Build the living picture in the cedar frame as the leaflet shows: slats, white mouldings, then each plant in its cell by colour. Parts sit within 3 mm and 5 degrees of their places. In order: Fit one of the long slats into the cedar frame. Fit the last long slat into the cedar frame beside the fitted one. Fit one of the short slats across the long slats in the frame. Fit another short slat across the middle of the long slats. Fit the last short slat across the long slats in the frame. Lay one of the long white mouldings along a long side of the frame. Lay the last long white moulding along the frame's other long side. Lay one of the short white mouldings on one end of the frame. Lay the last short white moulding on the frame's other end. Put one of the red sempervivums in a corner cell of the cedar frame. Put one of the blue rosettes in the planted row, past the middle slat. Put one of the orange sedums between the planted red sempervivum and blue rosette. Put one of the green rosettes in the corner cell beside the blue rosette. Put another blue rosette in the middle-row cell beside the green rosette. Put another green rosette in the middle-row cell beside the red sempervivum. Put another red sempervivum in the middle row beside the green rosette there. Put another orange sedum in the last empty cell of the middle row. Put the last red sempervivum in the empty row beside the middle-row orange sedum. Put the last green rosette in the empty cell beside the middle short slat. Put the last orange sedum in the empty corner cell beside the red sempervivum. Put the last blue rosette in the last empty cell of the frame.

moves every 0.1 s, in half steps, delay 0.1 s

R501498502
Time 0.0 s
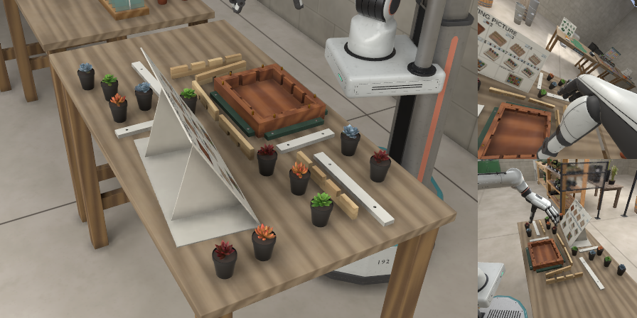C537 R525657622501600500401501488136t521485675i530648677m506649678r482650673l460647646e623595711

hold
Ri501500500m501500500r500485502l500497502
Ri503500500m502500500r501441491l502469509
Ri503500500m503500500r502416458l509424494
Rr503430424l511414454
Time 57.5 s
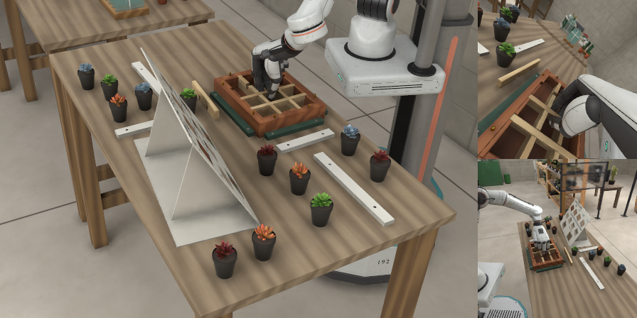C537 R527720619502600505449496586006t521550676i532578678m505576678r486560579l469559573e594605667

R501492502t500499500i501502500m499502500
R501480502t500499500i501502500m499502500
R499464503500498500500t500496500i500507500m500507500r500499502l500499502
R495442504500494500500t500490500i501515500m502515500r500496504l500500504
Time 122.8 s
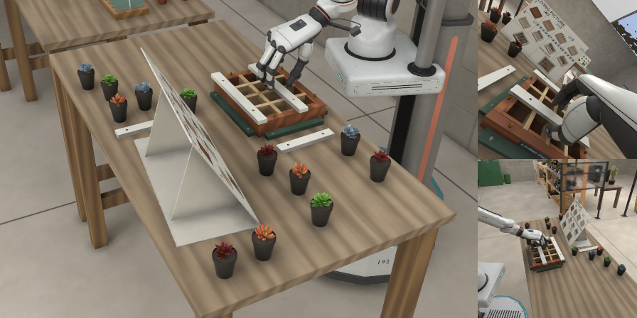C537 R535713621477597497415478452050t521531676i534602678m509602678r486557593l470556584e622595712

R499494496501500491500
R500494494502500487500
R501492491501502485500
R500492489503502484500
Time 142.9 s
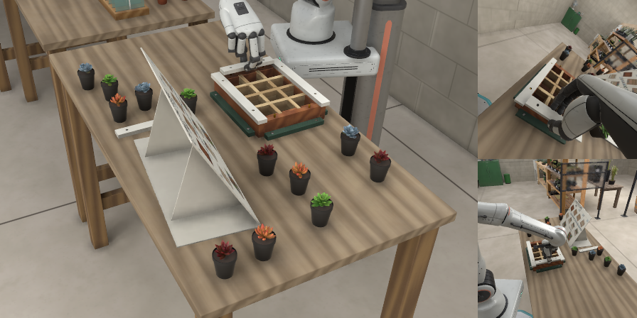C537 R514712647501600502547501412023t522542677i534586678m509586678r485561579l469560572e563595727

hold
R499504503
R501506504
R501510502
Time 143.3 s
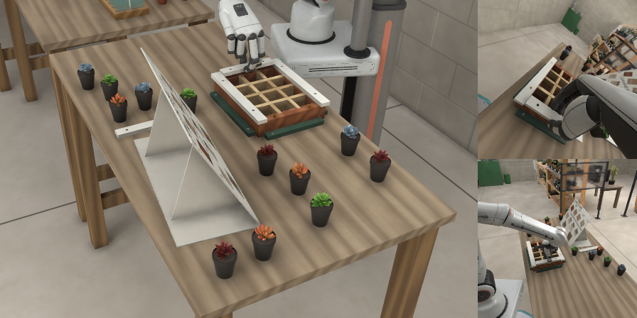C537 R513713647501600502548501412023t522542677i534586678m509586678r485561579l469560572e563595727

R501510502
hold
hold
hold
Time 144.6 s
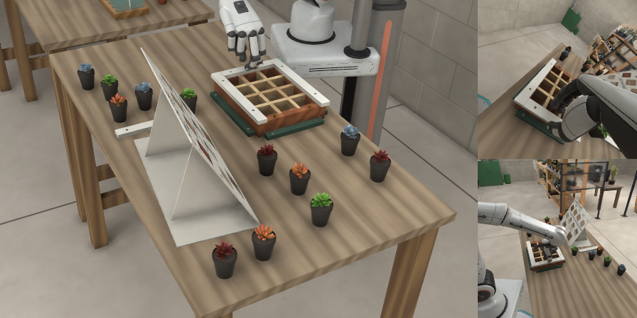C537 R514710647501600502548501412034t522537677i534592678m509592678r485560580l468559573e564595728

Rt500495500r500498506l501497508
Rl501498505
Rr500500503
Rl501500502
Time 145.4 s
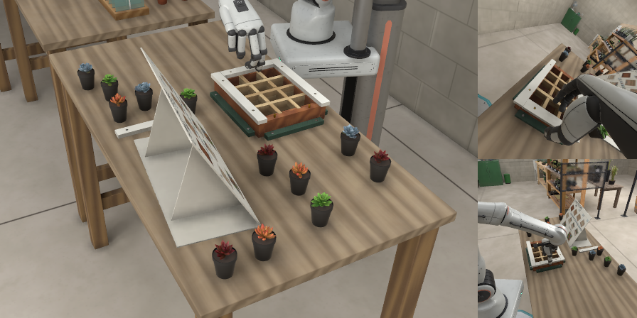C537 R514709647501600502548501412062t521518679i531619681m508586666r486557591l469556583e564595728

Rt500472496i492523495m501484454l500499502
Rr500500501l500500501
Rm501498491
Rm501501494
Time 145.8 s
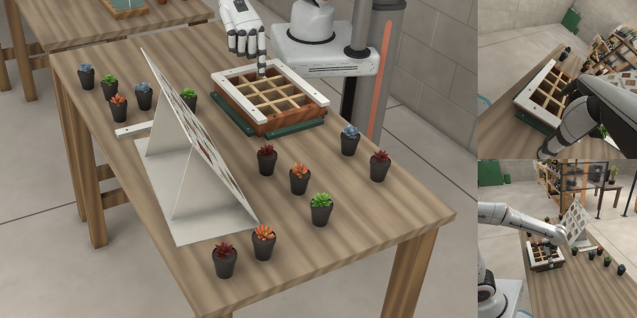C537 R514709647501600502548501412098t521485676i522647676m508561611r486557594l469555584e564595728

hold
hold
hold
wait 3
R488498496500504500500t500503501i499490502
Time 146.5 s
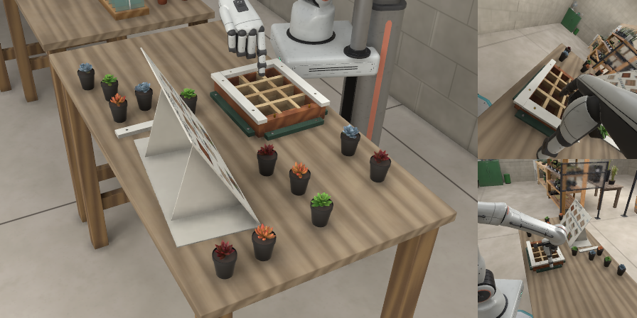C537 R514709647501600502548501412100t521484675i522648676m509562606r486557594l469556584e564595728

R472496487500510500500t500508501i499484502
R453492476500518500500t500511501i500483501
R437490467498524501500t500512500i500487500
R423488462498528501500t500512500i500488500
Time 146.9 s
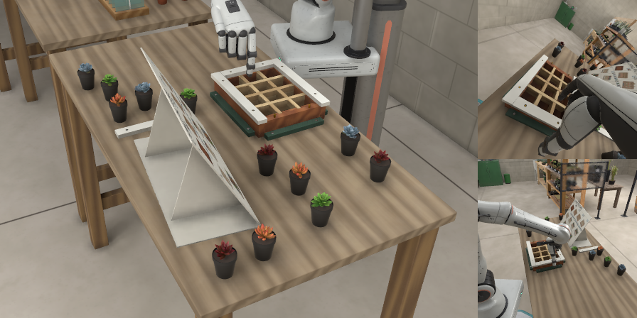C537 R506708643502600502539501408081t522494677i521630678m509562606r486557594l469556584e561595726

R414486456499530503500t500512500i500487500
R411486453499532503500t500513500i500487500
R411486453499534503500t500512500i500488500
R411486453497534503500t500512500i500495500
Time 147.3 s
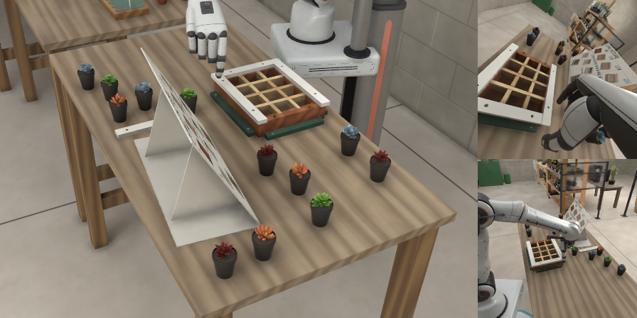C537 R488706633503600502517502401057t522510677i521614678m509562606r486557594l469556584e552597720

R411486453497532503500t500511500i500495500
R412488455497532503500t500503500i500499500
R411490453498534505500t500502500i500494500m500500499r500500499l501500499
R414494455498534505500i500499500r500500501l501500500
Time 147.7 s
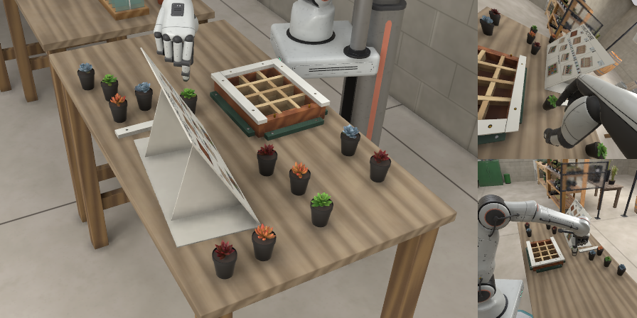C537 R468704622503600502492502400044t522520677i521609678m509562606r486557594l469556584e543601713

R414496455498532505500t500505500
R417496458498530505500t500502500i500499500r500500501
R421494458498530505500t500508499i501492499m500500498r500500498l500500498
R426496459498528505500t500502500i500501500m500500501r500500499l500500501
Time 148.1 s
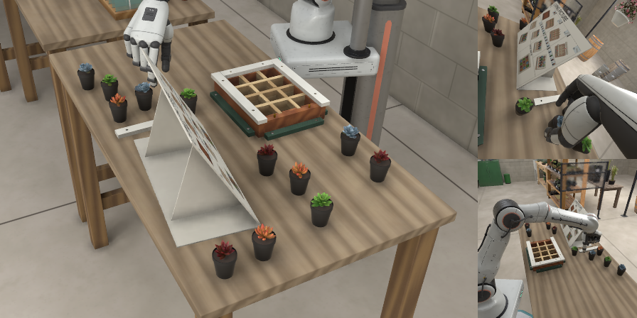C537 R450704612503600501469502405040t522523677i521606678m509562605r486557594l470556584e533607705

R428496460498528505500i500503500l500500501
R429496462497528503500r500500501
R431496463499526503500
R442500468499522504500
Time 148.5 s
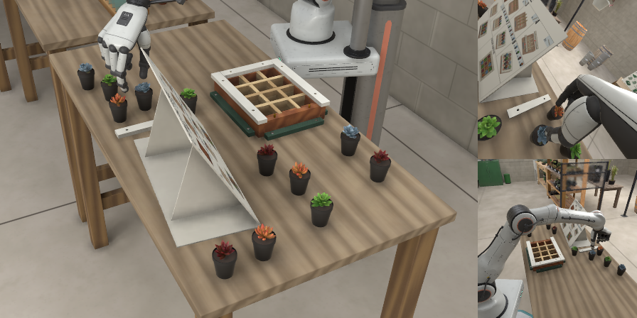C537 R434704603503600500450502414039t522525677i522608678m509562606r486557594l470556585e525615698

R454502474498518505500
R469500484498512505500
R482500492499506503500
hold
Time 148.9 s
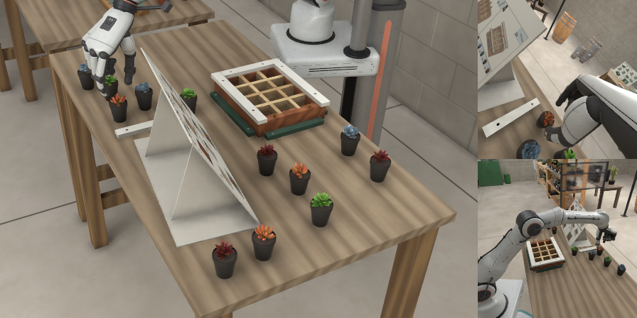C537 R425705597501600500440501420039t522525677i522608678m509562606r486557594l470556585e519622692

R501498502499502503500
hold
R503496501
hold
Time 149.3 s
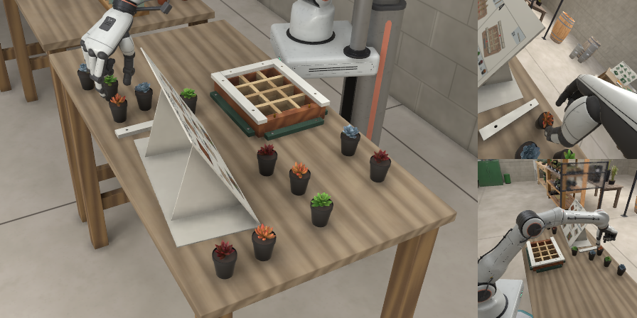C537 R424705597501600500439500421039t522525677i522608678m509562606r486557594l470556585e519623692

R501504502
R501514504
R501536504
R503548503
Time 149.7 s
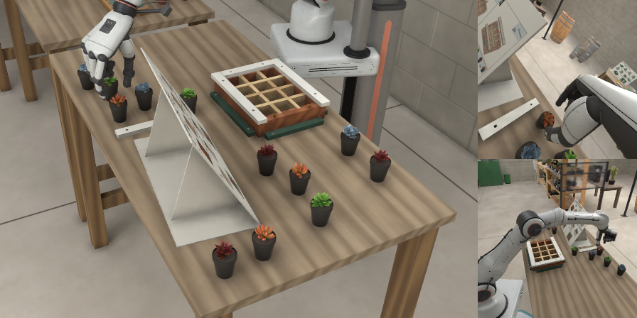C537 R424707597500600500439500421039t522525677i522608678m509562606r486557594l470556585e519623691

R503540503
R501518502
hold
hold
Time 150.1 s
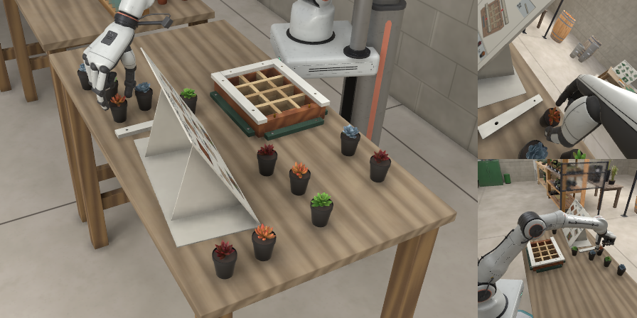C537 R424715597501600500439500421039t522525677i522608678m509562606r486557594l470556585e518625691

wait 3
R503498503
hold
R503496503
hold
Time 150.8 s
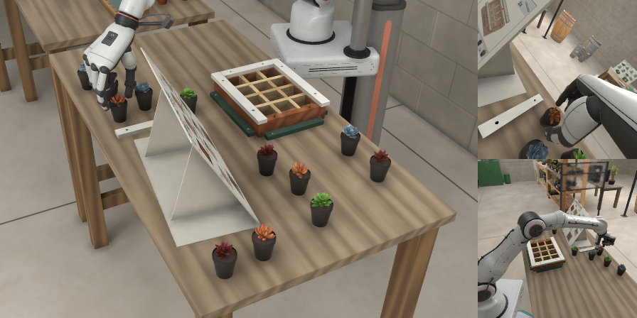C537 R424715597501600500439500421039t522525677i522608678m509562606r486557594l470556585e518624691

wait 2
Rt500506500i500496500
hold
Rt500506500i500496500
Rt500505500i500496500
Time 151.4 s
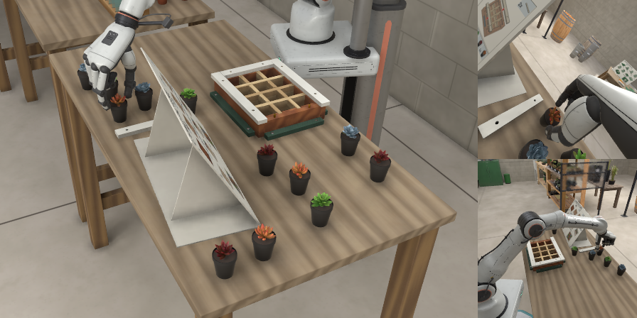C537 R424715597501600500439500421033t521529677i522605678m509562606r486557594l470556585e518624691

Rt500504500i500496500
Rt500504500i500496500
Rt500500499i499500500
Rt500504499i500496499m500500497r500500498l500500498
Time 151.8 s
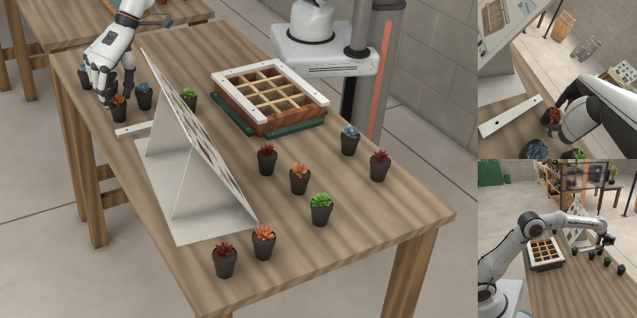C537 R424715597501600500439500421028t521533677i522602678m509562606r486557594l470556585e518624691

Rm500499495r500500496l501500496
Rr500500496
Rm500500495r500500496l501501496
Rm500500495r500500496l501501496
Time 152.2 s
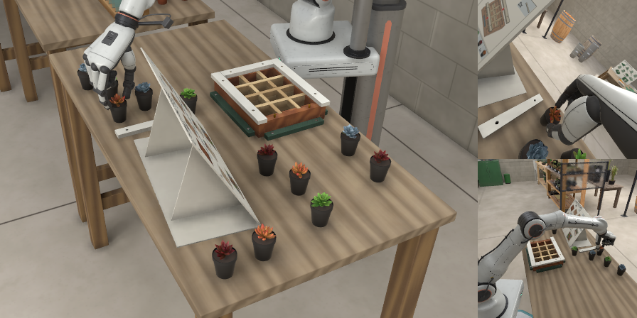C537 R424715597501600500439500421027t521533676i522601678m509561602r486557590l470556582e518624691

Rr500501496
R499496504m500500496r500501497l500501497
R494494508
R488494513m500501498r499502498
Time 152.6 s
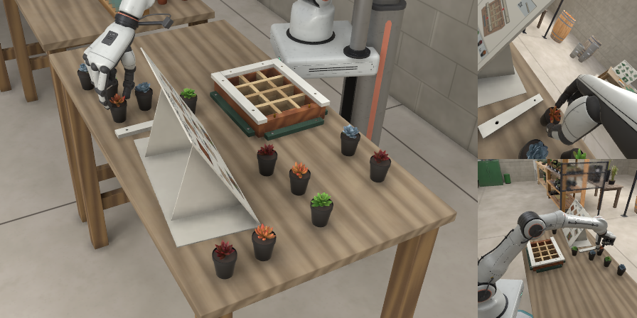C537 R424715598501600500439500421027t521533676i521601678m509562596r486558586l470557577e518624691

R481494518
R475496524
R469496526
R469496526500500500500
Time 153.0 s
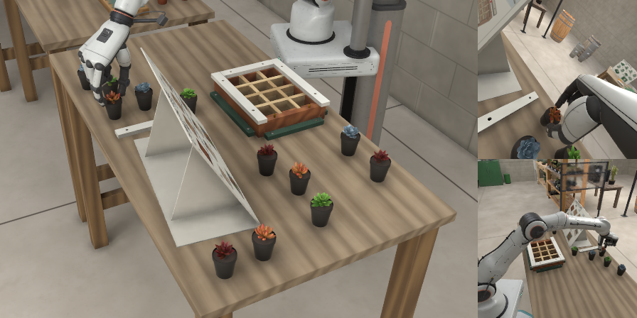C537 R420714601501600500439500421027t521533676i521601678m509562594r486559584l469558576e516626692

R475498524
R483500517
R488500513
R494498506
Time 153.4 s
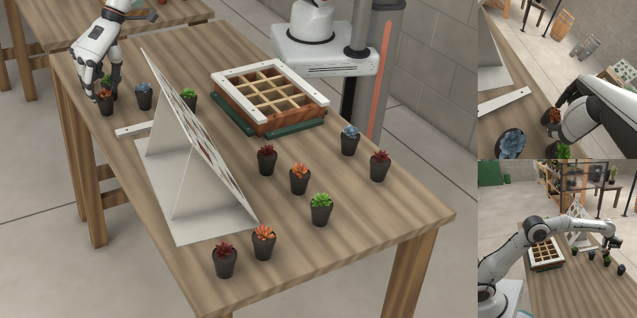C537 R414714605501600500439501421027t521533676i521601678m509563594r486559584l469558576e513628693

hold
hold
hold
R503496503t500502500i500498500
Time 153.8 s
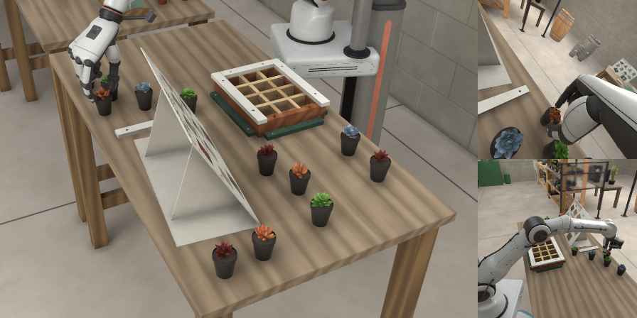C537 R413715606501600500439500421027t521533676i521601678m509563594r486559584l469558576e512629693

R503494503t499500500i500499500
Rt500499500i500501500
R501490502t500498500i500502500
R501478502t500498500i500503500
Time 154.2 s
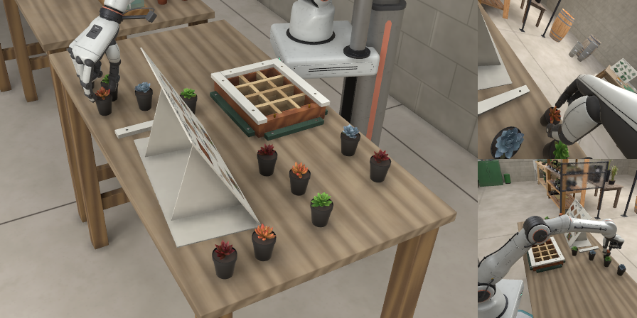C537 R413714606501600500439500421029t521532676i521602678m509563594r486559584l469558576e512628693

R503464501t500497500i500503500
R505444496501496502500
R508430487501490502500t500497500m500499504r500500503l500499502
R515440476503478503500i500501500m500499507r500501504l500500504
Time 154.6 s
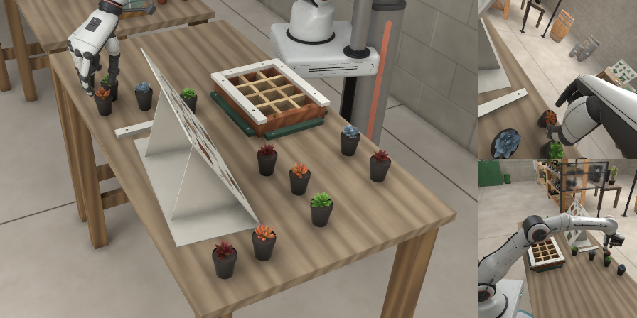C537 R413707605500600500440500420033t521529676i521605678m509563594r486559584l469558576e513627694

R518466468504468505500t501498500m500500508r500501505l500500504
R519486470505464507500m499500506r500500503l500500504
R516492479503464508500m499500504r500500503
R516496486502464506500t500499500r500499502
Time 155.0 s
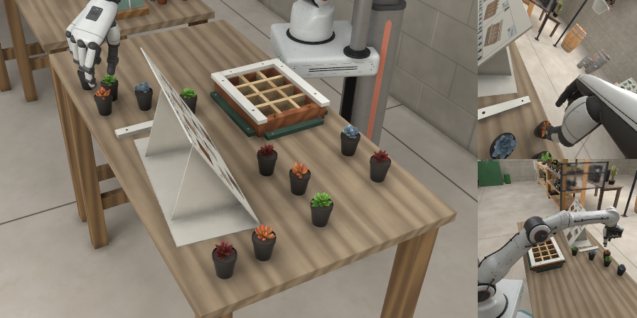C537 R416699599496600502458500409035t521527676i521606678m509562603r486560589l469557581e512630691

R516498492502464506500r500499502l501499502
R515500495500464506500r500499502
R514496497500464506500m500500501r500499502
R515498499500466506500l501499501
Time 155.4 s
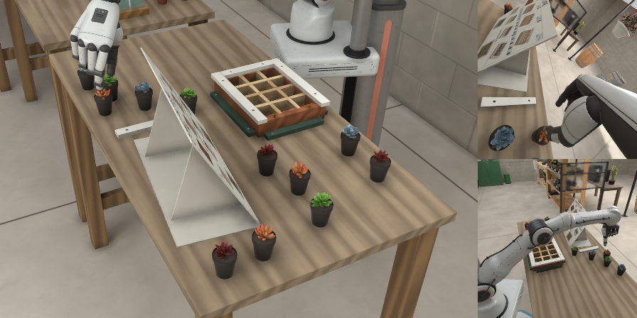C537 R419698596489599502485500401036t522526676i521606678m508561605r486559592l469556584e510634690

R516500496500466506500r500499501
R518502491500464506500r500499501
R520508484498464507500
R523522475498464507500
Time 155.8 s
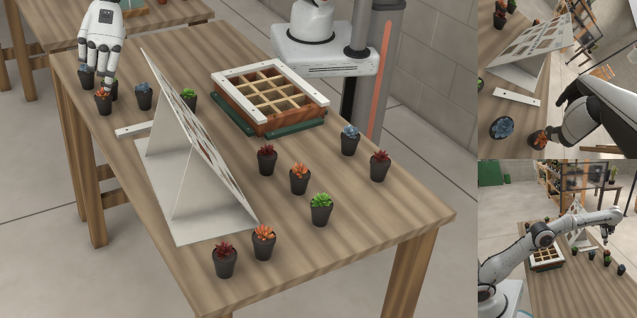C537 R422698594483599498512500401036t521526676i521606678m508561605r486557593l470555585e507638688

R526538465498466507500
R528560454498468507500
R529574449498472505500
R522574460497480503500
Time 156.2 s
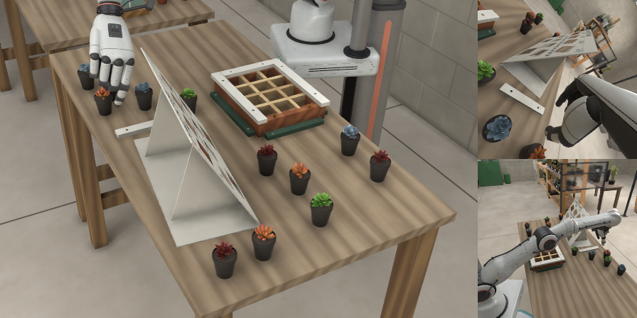C537 R427706586479597492537500407036t521526676i521606678m508561605r486557594l470555585e505646684

R513560476496490501500
R507536491498496501500
R504522499
R502506499498500501500
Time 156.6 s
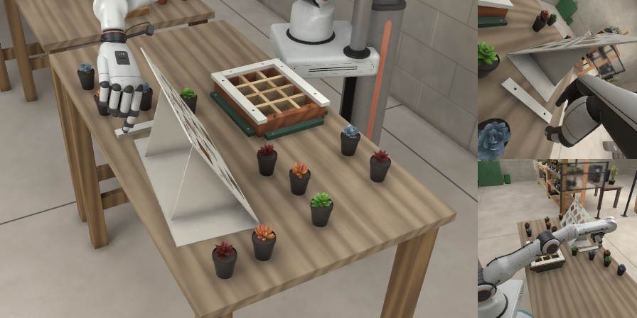C537 R430720580478597489546500411036t521526676i521606678m508561605r486557594l470555585e504655680

R503500501
hold
hold
Rt500503500i500498500
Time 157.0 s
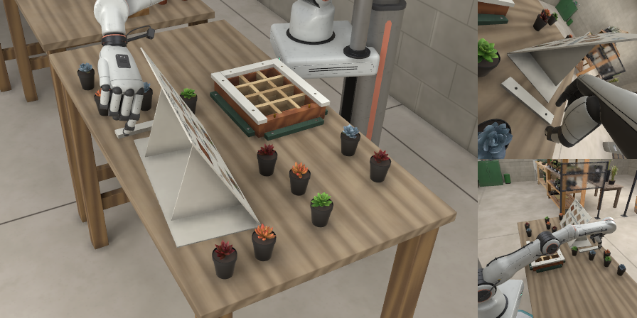C537 R430722579478597488547500411036t521526676i521606678m508561605r486557594l470555585e504655680

Rt500505500i500492500
Rt500505500i500496500
Rt500504500i500496500
Rt500504500i500496500
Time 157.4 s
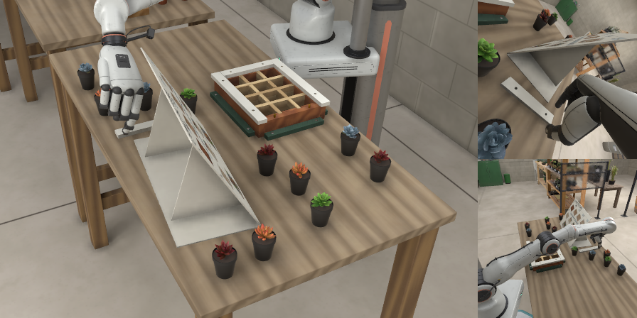C537 R430721579478597488547500411029t522531676i522602678m509561605r486557594l470555585e504655680

hold
Rt500499500i499500500
Rt500504499i500496499m500501498r500500498l500501498
Rt500501500i500498500m500501500r500500501l500501500
Ri500498500r500501500
